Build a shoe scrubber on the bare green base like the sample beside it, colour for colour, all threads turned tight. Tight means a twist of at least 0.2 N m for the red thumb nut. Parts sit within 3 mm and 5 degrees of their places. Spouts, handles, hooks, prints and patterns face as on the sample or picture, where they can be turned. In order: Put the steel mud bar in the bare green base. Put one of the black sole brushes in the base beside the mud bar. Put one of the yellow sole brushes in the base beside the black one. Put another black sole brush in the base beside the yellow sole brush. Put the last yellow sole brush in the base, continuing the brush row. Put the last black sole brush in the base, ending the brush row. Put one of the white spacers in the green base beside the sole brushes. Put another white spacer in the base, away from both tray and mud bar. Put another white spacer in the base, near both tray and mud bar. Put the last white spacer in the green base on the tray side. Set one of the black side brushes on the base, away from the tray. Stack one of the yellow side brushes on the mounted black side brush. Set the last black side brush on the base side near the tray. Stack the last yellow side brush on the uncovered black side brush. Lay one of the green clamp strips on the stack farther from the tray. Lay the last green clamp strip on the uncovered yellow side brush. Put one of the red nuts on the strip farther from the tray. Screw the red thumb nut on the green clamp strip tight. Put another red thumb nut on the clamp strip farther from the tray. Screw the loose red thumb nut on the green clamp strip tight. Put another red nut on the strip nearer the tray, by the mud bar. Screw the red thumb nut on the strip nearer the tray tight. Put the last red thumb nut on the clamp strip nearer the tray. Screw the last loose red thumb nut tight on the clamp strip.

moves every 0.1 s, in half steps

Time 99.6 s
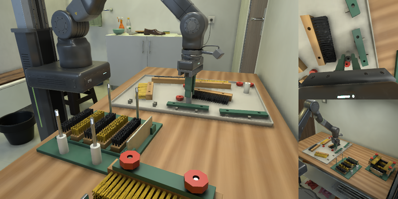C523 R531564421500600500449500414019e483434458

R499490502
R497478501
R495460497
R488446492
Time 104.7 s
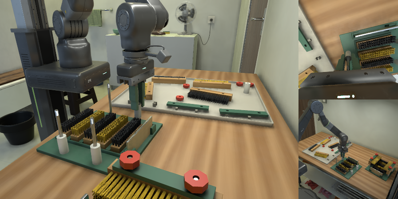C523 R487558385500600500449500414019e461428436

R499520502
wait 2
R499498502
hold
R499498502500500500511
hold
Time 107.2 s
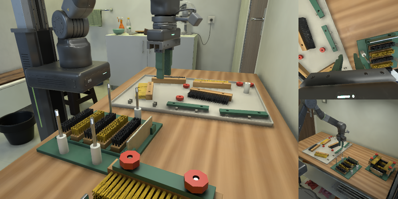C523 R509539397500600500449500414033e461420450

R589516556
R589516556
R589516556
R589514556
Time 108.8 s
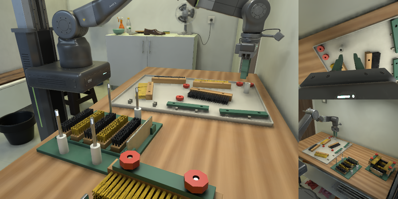C523 R588554444500600500448499414033e505460474

R543512525
R524512516
R508504506
R502498501
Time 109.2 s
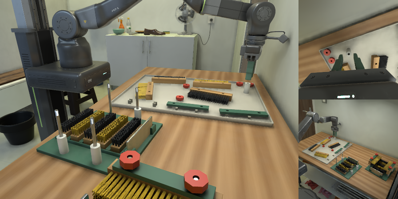C523 R593556447500600500449500414033e509468476

hold
hold
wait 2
R497498496
hold
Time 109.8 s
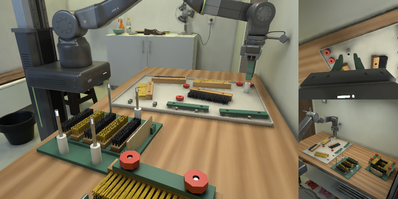C523 R593556447500600500449500414033e509469475

hold
hold
R497506501
R496516500
R496526500
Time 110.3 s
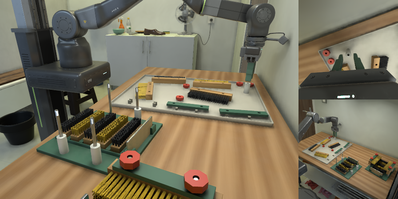C523 R593558447500600500449500414033e509469475

R498528499
R500524500500502500500
R498516499
R497508501
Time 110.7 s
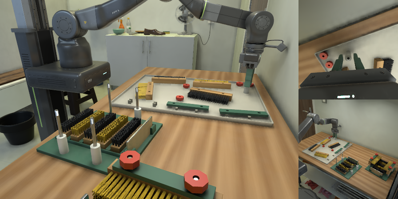C523 R593563447500600500448500415033e510472475

hold
hold
R498498499500500500478
hold
hold
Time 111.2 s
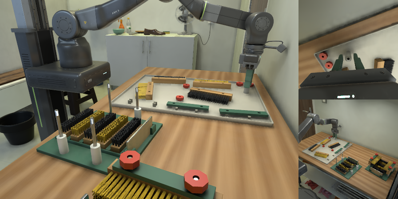C523 R593564447500600500448500415033e510473475

hold
hold
hold
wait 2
R497488501
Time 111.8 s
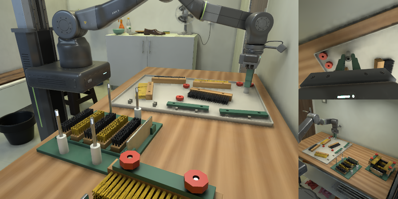C523 R593564447500600500448500415019e510473475

R496474500
R488458497
R477450491
R450458479
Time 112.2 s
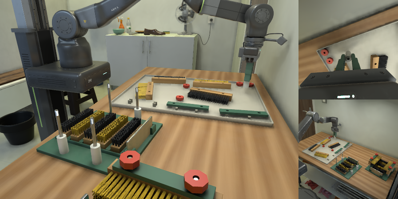C523 R591556446500600500448500415019e508466475

R424472468
R410476461
R405478462
R404480461
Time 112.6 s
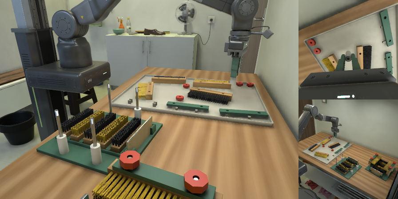C523 R575551439500600500448500415019e497447471

R404478461
R404478461
R404478461
R404478461
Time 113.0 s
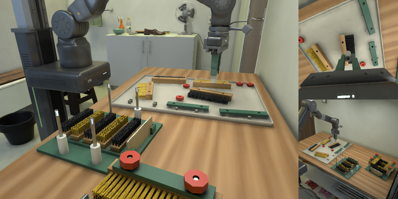C523 R551546429500600500448500415019e485433466

R404478461
R404480461
R404480461
R404480461
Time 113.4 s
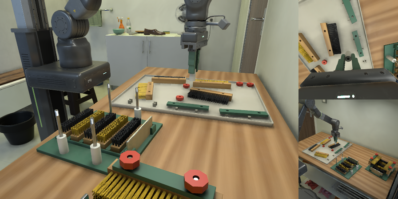C523 R532543422500600500448500415019e473423462

R404478461
R404478461
R404480461
R404480461
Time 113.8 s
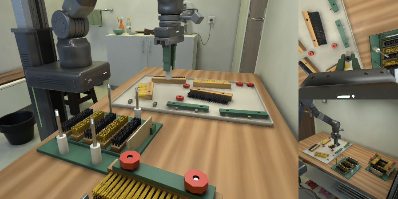C523 R509538412500600500448500415019e460416459

R404478461
R405478462
R404480463
R403480462
